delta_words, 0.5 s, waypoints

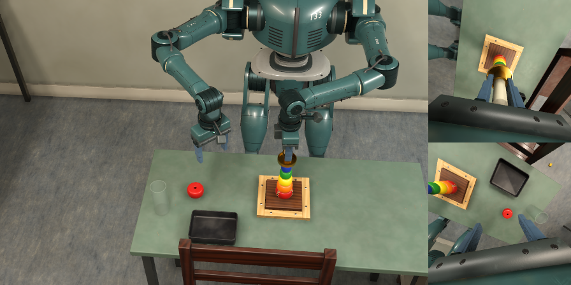R -47 1202 1127, 0 100 0, -83 0 -56, 78. L 186 1239 1149, 1 100 0, -2 0 -100, 28. Base. Camera 1464, -2 72 70, 100 3 0

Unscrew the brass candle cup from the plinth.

R right 0 L right 0 cw 19 open 15 B500500500
